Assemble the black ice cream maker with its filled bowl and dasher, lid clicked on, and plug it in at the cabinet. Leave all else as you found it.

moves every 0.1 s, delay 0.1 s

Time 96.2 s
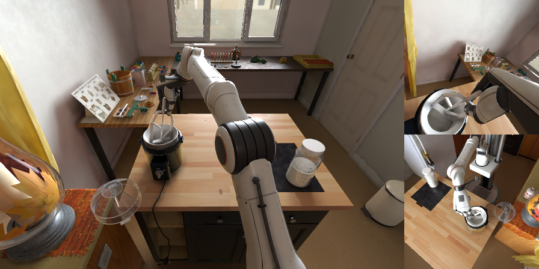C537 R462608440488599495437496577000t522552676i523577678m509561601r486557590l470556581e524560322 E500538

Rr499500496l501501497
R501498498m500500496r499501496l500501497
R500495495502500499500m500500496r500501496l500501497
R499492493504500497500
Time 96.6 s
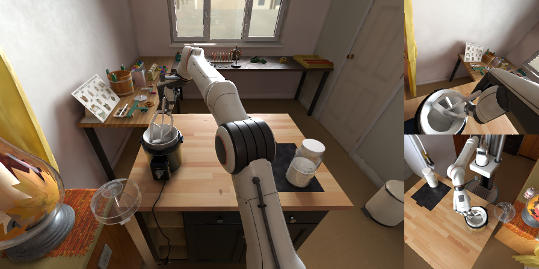C537 R462608439488599496437496577000t522552676i523577678m509562595r486557584l470558576e524559321 E500538

R497490492505500496500m500501496r500501497l500501497
R496490493505500495500
R495491493505500494500
R496492494505500495500m500501498r499502499
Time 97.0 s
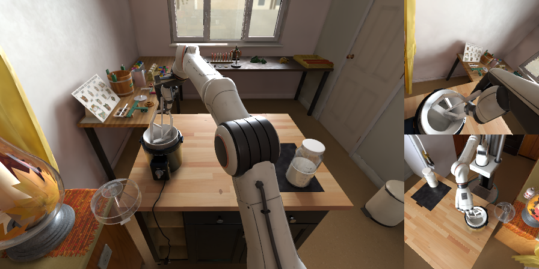C537 R460605438493600502436494577000t522552676i523577678m509563591r486558581l469559573e523556317 E500538

R498496495503500497500
R500499497501500498500
R500504498501500498500r500502499
R499507497
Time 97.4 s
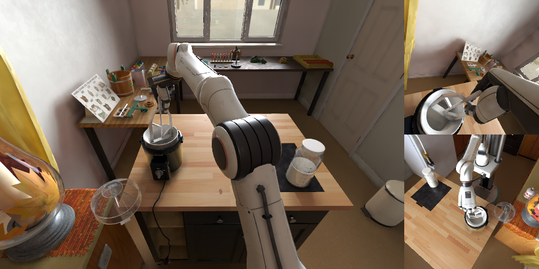C537 R459604436499600506436494577000t522552676i523577678m509564589r486560580l469559573e522554314 E500538

R498509495502500499500
R497509495502500498500
R497507495502499498500
R498506497
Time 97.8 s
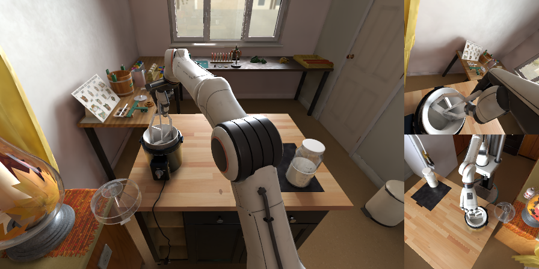C537 R458608435501600508436494577000t522552676i523577678m509564589r486561580l469559573e521552312 E500538

R500503498501500499500
hold
hold
R502498498
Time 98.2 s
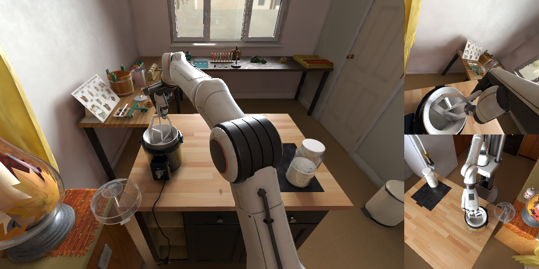C537 R457610435503599510436494576000t522552676i523577678m509564589r486561580l469559573e521552311 E500538

R501500498
R500507497502499500500
R498516496504498499500
R498521496503497499500
R498523496502497500500
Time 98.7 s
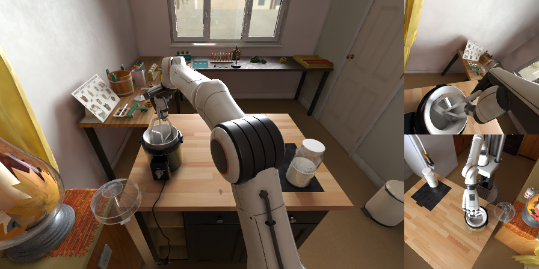C537 R457614434503599513434493575000t522552676i523577678m509564589r486561580l469559573e521551309 E500538

R500526498501498500500
R500526498501498500500
R500522498501498500500
R501516498
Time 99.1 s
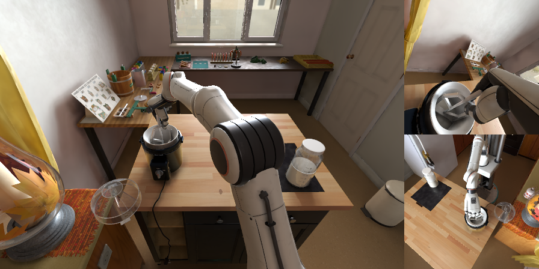C537 R455627434504599515431492572000t522552676i523577678m509564589r486561580l469559573e521551310 E500538

R501511499500499500500
R501510499
R501510499
R502509498
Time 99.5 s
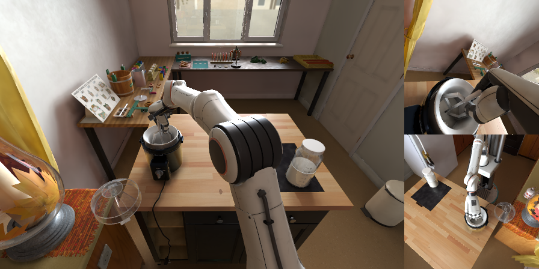C537 R455632434504599515430492571000t522552676i523577678m509564589r486561580l469559573e520552311 E500538

R501504499
R501500499
hold
hold
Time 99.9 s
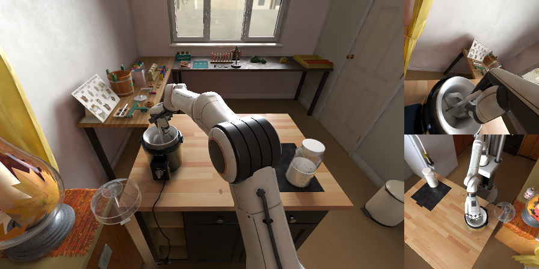C537 R455634434504599515430492571000t522552676i523577678m509564589r486561580l469559573e520552311 E500538

R501500498
Rt501506498i501494498
R501500499t500502499i500498499
Rt500499500i500501500
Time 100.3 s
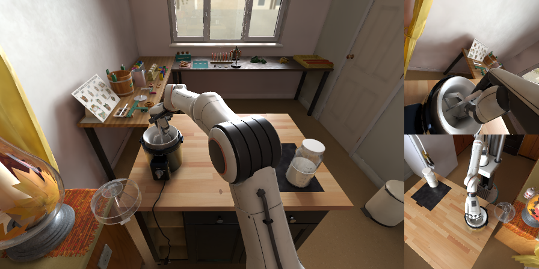C537 R455634434504599515430492571000t521552676i523577678m509564589r486561580l469559573e520552311 E500538

Rt500499500i500502500
Rt500498500i500502500
Rt500498500i499503500
Rt500494500i499507500m500499502r500499502l500499502
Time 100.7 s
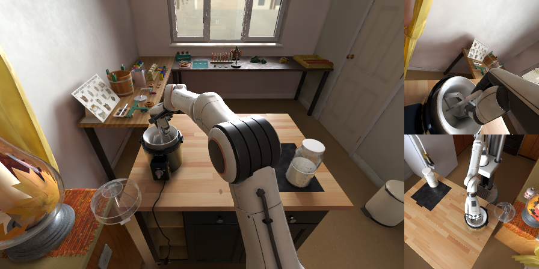C537 R455635434504599515430492571000t521550676i523578678m509564589r486561580l469559573e520552311 E500538

Rt500489500i498514500m500500503r500500505l500498505
Rt500490500i498513500m500498510r500499506
Rt500494500i499509500m500499506r500499504l501498508
Rt500499501m500497507r500496506
